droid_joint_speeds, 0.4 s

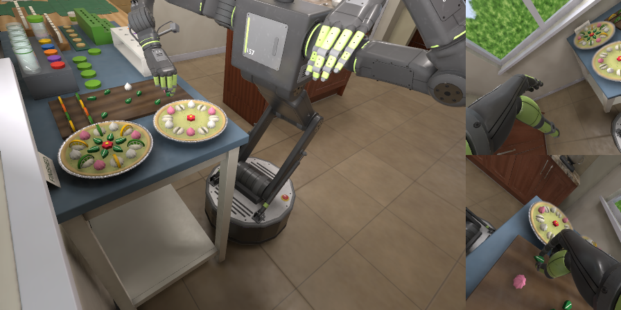R joints 113 63 -116 121 118 -47 -38, 372 -160 905, 0 2 -100, 13 99 2, 4, tips 15 32 124, 16 59 126, 7 43 71, -10 40 63, -22 39 57. L joints 113 77 -51 128 104 -112 53, 297 307 1146, 0 0 -100, -100 0 0, 96, tips 15 12 123, 21 -106 124, 4 -106 125, -13 -107 122, -28 -104 102. Torso joints 338. Base. Camera 809 503 1339, -57 -47 -68, -69 72 8

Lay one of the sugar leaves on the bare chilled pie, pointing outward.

[0.21, -0.46, 0.07, 0.03, -0.02, 0.16, 0.58, 1.00, 0.000, 0.000, 0.000, 0.000, 0.000, 0.000, 0.000, 0.000, 0.000, 0.000, 0.000, 0.000, 0.000, 0.000, 0.000, 0.00, 0.00, 0.00, 0.00, 0.00, 0.00, 0.00, 0.00, 0.000, 0.000, 0.000, 0.000, 0.000, 0.000, 0.000, 0.000, 0.000, 0.000, 0.000, 0.000, 0.000, 0.000, 0.000, 0.000, 0.000, 0.000, 0.000]
